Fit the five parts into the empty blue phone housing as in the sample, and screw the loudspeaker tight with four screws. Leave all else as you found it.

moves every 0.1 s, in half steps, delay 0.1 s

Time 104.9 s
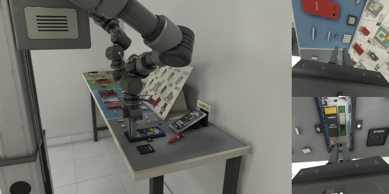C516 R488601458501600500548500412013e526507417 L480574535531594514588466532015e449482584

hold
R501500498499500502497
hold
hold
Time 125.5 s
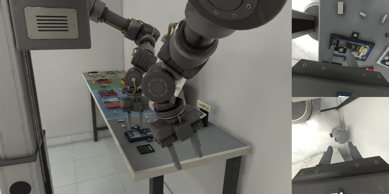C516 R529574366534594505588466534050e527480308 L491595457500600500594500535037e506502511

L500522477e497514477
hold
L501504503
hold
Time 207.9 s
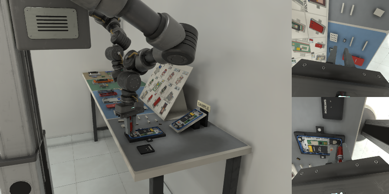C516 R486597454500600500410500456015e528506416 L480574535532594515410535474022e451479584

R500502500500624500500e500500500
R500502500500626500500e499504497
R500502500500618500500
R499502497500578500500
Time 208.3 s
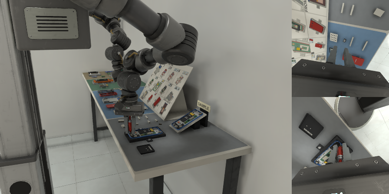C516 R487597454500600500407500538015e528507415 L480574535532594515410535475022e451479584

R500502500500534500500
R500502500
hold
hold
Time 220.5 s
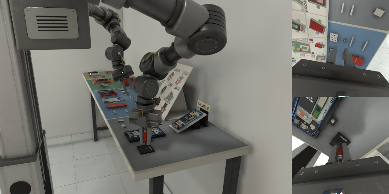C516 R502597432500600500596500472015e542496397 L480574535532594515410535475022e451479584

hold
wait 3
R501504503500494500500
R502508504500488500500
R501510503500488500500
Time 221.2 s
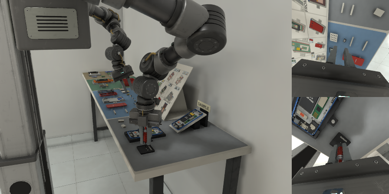C516 R502598432500600500597500475015e542496398 L480574535532594515410535475022e451479584

R502508501501490498500
R500506500501492498500
R500502500500492500500
R500502500500492500500
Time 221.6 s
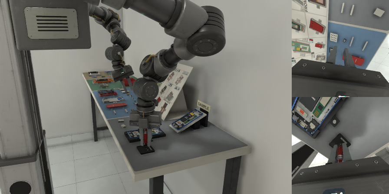C516 R502599432500600500598500481015e542497398 L480574535532594515410535475022e451479584

R502500501500492500500
R500500500500492500500
R500498500500486500500
R498490499500452500500e501502494
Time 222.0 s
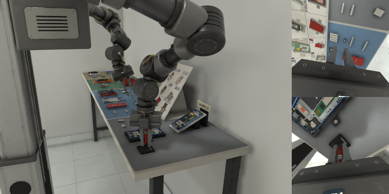C516 R503599433500600500599500488015e542496398 L480574535532594515410535475022e451479584

R498480503500412500500e504488505
R496476514500388500500
R492478528500382500500e495474539
R486482545498382499500e486488545
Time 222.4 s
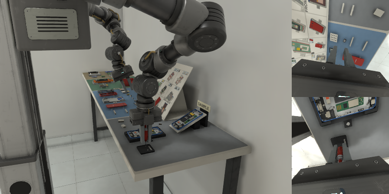C516 R502595435500600501585500552015e542493402 L480574535532594515410535475022e451479584

R483486558498382499500e481484558
R481490566500382500500e476490563
R482496564500382500500e473494559
R485502554500382500500e474492554
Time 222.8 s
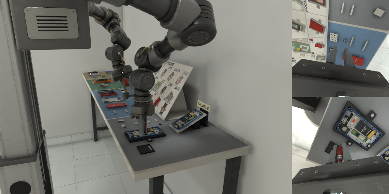C516 R498593447500600500521500598015e537491413 L480574536532594515410535474022e451480584

R489506540500390500500e473486552
R492510528500426500500e481496531
R495510520500468500500e488512512
R496510510e495520497
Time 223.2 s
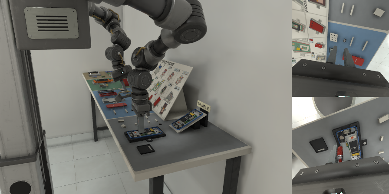C516 R497595454500600500469500595015e534490420 L480574536532594515410535474022e451479584

R499508502e499520490
R501506498e499516490
hold
R500500500
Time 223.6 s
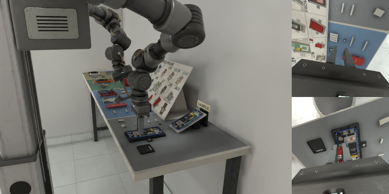C516 R497596454500600500469500595015e533493419 L480574535532594515410535475022e451479584

hold
hold
hold
hold
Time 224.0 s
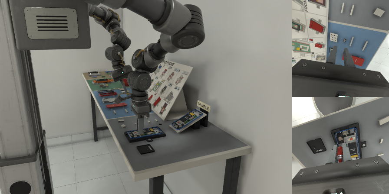C516 R496596454500600500469500595015e533493419 L480574535532594515410535475022e451479584

R500500500500496500500
R498500499500494500500
R498502499500500500500
R500502500500510500500
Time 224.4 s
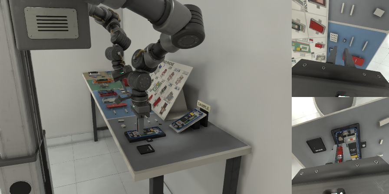C516 R496597454500600500467500594015e533493419 L480574535532594515410535474022e451479584

R500502500500514500500
R500500500500516500500
R500500500500516500500
R500500500500516500500
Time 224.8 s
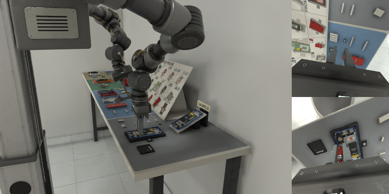C516 R496597454500600500477500597015e533494418 L480574535532594515410535475022e451479584

R500500500500514500500
R501500498500514500500
R501500498500514500500
R500500500500500500500
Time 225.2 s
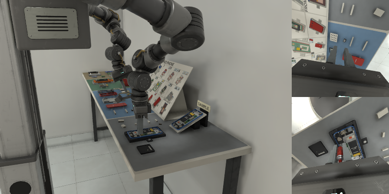C516 R496596454500600500484500599015e533495418 L480574535532594515410535475022e451479584

hold
hold
hold
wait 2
R499500497500504500500
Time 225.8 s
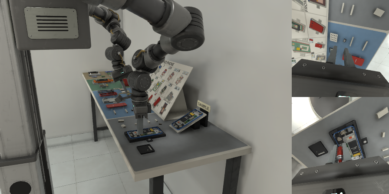C516 R496597454500600500484500599015e533495418 L480574535532594515410535475022e451479584

R499500497500508500500
R499500497500514500500
R500500500500524500500
R500500500500558500500
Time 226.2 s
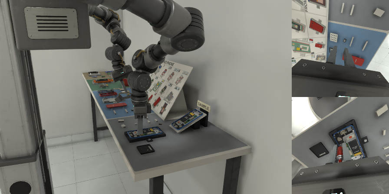C516 R496597454500600500494500600015e533496417 L480574535532594515410535475022e451479584

R500500500500596500500
R500500500501618498500
R500500500501624498500
R500500500503624499500
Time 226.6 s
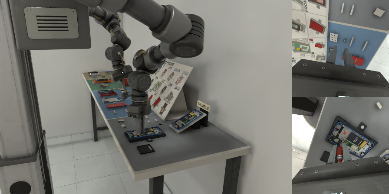C516 R496597454500600500561500579015e533501413 L480574535532594515410535475022e451479584

R500502500502624501500e498520485
R500502500500624500500e497512493
R500502500500624500500e498500503
R500502500500626500500e498504499
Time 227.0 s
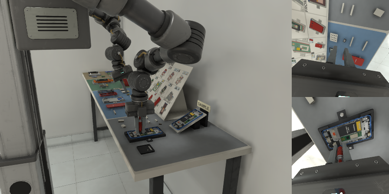C516 R496597454500600500600500507015e532504411 L480574535532594515410535475022e451479584

R500502500500624500500e501498503
R500502500500624500500e498504499
R500502500500624500500e501496503
R500502500500624500500e499502497
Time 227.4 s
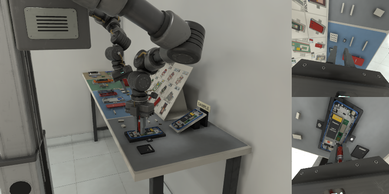C516 R496597454500600500571500429015e532504411 L480574535532594515410535475022e451479584

R500502500501624498500e500500500
R500502500501626498500e500500500
R501502498500624500500e502498501
R501502498500624500500e500500500
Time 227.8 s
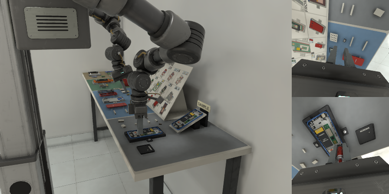C516 R496597454500600500494500400015e532504411 L480574535532594515410535474022e450479584

R501502498500624500500e501502498
R501502498500626500500e501496503
R500502500500626500500e501502498
R500502500500624500500e500498500
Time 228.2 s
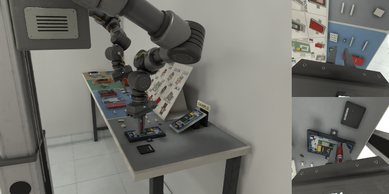C516 R497597454500600500421500438015e532504411 L480574535532594515410535475022e451479584

R500502500500624500500e499504497
R500502500502626501500e502496501
R498502499502626501500
R498502499500624500500e496514491
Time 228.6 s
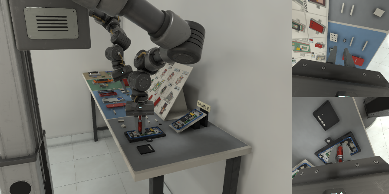C516 R496597454500600500402500518015e532505411 L480574535532594515410535475022e451480584

R498502499500616500500e498506496
R501502498500578500500
R501502498500534500500
hold
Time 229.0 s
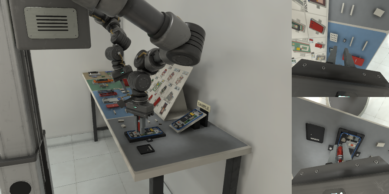C516 R496597454500600500426500567015e532506410 L480574535532594515410535475022e450479584

hold
R500500500
R500496500500490500500
R500496500500450500500e506480513
R500496500500404500500
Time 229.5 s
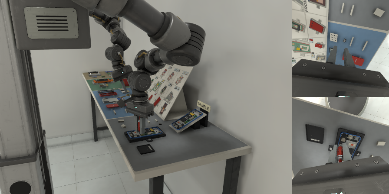C516 R496596454500600500423500564015e532504411 L480574535532594515410535474022e451479584

R500498500500376500500
R500498500500368500500e504462524
R500500500500368500500
R501500498500368500500e501480514
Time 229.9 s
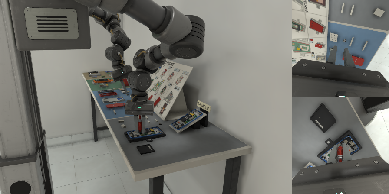C516 R497596454500600500401500488015e533497415 L480574535532594515410535475022e450479584

R498500499500368500500e500496504
R500498500500368500500e501498503
R502498501500368500500e500500500
R500500500500368500500e498504499
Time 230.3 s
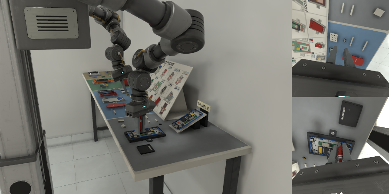C516 R496596454500600500447500415015e533496416 L480574535532594515410535475022e451480584

R500500500500370500500e499504497
R500500500501370498500e498504499
R500500500501368498500e499500502
R500500500500368500500e500500500
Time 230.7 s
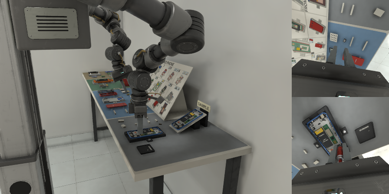C516 R496596454500600500533500405015e533497416 L480574535532594515410535475022e450479584

R500500500498368499500e501496503
R500498500500370500500e500500500
R498500499500370500500e501500498
R499500497500370500500e501500498
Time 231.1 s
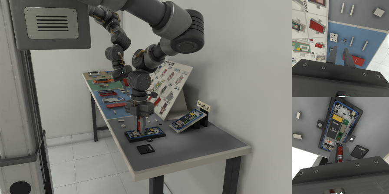C516 R496596454500600500594500466015e533497416 L480574535532594515410535474022e451480584

R499500497500368500500e499504497
R500498500500368500500e501496503
R500500500498368499500e500500500
R500500500498368499500e501496503
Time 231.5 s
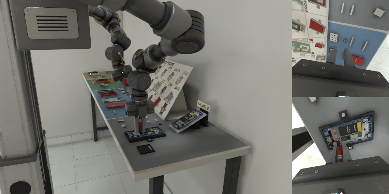C516 R496596454500600500585500552015e533496416 L480574535532594515410535475022e451480584

R500500500500368500500e500500500
R500498500500368500500
R501500498500370500500
R501500498498376499500
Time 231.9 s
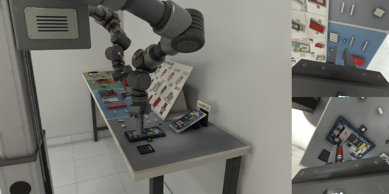C516 R496596454500600501513499599015e533494418 L480574535532594515410535474022e451480584

R498500499497418501500
R498500499499464502500
R498502499
R501504498500510500500
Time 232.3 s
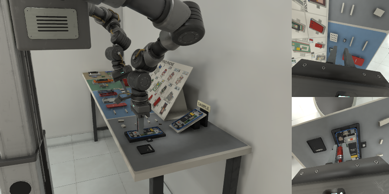C516 R496596454500600500466500594015e533491420 L480574536532594515410535475022e451480584

R500504500500552500500
R500502500501596498500
R500502500501622498500
R500502500500630500500
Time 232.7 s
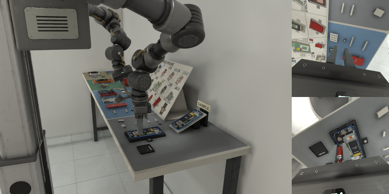C516 R496597454500600500507500600015e533496417 L480574535532594515410535475022e451480584

R500502500502632501500
R501502498500632500500
R500502500501630498500e494530482
R500502500500630500500
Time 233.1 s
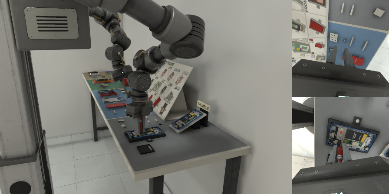C516 R496597454500600500582500557015e533503412 L480574535532594515410535475022e451480584

R500502500500630500500e495514492
R500502500500630500500e497506498
R503502499501630498500e498498503
R501502498500632500500e501498503
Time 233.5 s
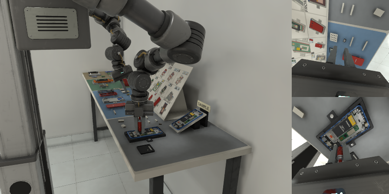C516 R496597454500600500596500472015e532504411 L480574535532594515410535475022e450480584

R501502498500632500500e500500500
R500500500500630500500e499500502
R500500500500630500500e498504499
R500500500500632500500e501498503
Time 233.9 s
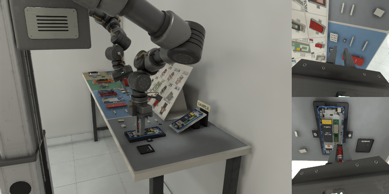C516 R497597454500600500539500408015e532505411 L480574535532594515410535475022e450480584

R500498500500632500500e499502497
R500498500500632500500e500498500
R500500500500632500500e500498500
R501500498500632500500e502498501
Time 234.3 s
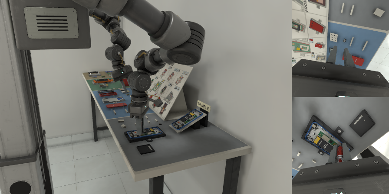C516 R497597454500600500452500412015e532504411 L480574535532594515410535475022e450479584

R500500500500632500500e502496501
R498500499500632500500e501502498
R498500499501630498500e502498501
R498500499500630500500
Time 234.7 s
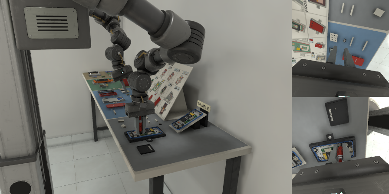C516 R496597454500600500402500482015e532505411 L480574535532594515410535474022e450480584

R500498500500630500500e499502497
R501500498500622500500e500504496
R500500500501582498500
hold
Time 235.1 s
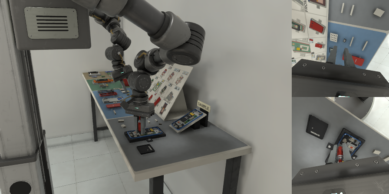C516 R497597454500600500421500561015e532506410 L480574535532594515410535474022e451480584

hold
hold
R500496500
R500494500500492500500
R500494500500452500500
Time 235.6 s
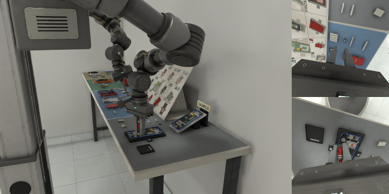C516 R496597454500600500426500567015e532506410 L480574535532594515410535475022e451480584

R501496498500408500500e508470514
R501498498499382502500
R500498500499376502500
R500500500500374500500e504464524
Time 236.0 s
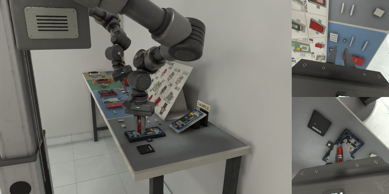C516 R497596454500600500401500513015e533500414 L480574535532594515410535475022e450480584

R501500498500374500500e503478514
R501498498500374500500
R500498500500374500500e501498503
R500498500500374500500e500496504
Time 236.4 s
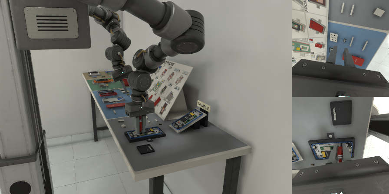C516 R497596454500600500425500433015e534496416 L480574535532594515410535474022e450480584

R498500499498374499500e499506497
R500498500500372500500e498502499
R500500500500374500500e501500498
R501500498500374500500e501500498
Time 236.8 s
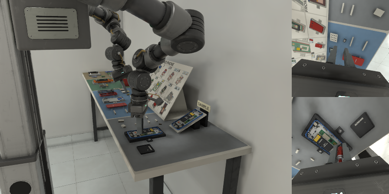C516 R496596454500600500502500400015e533496416 L480574535532594515410535475022e450480584

R501500498500374500500e500500500
R501498498500374500500e500504496
R500498500500374500500e501500498
R498500499500374500500e501500498
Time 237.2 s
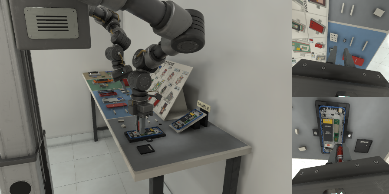C516 R497596454500600500577500436015e534497415 L480574535532594515410535475022e450480584

R500500500500374500500e501494503
R500500500500374500500e502496501
R500498500500374500500e501500498
R499498497500374500500e501500498
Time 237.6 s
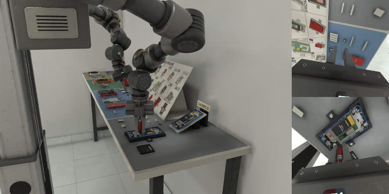C516 R497596454500600500599500516015e534496416 L480574535532594515410535474022e450480584

R499498497500382500500e501504494
R501500498500420500500
Re499508494
R500500500
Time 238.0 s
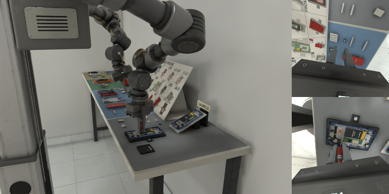C516 R497596453500600500568500574015e534497415 L480574535532594515410535475022e450480584

R498500499500500500500
hold
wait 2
R502502501500496500500
R502504501500492500500
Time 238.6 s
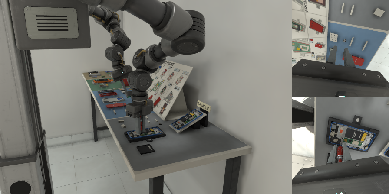C516 R497596453500600500567500574015e534497415 L480574535532594515410535475022e450480584

R502504501500490500500
R501504498500490500500
R501504498500492500500
R501504498500492500500
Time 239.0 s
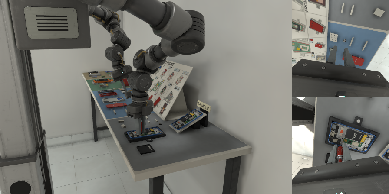C516 R497597454500600500562500579015e534497415 L480574535532594515410535475022e450480584

R500502500500492500500
R500502500500492500500
R500502500500492500500
R500502500500492500500
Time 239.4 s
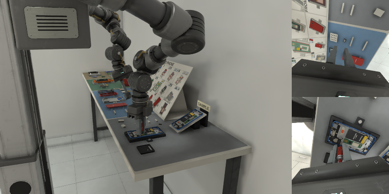C516 R497597453500600500558500582015e533497415 L480574535532594515410535475022e450480584

R498502499500492500500
R498502499500494500500
R500502500500492500500
R500502500500492500500
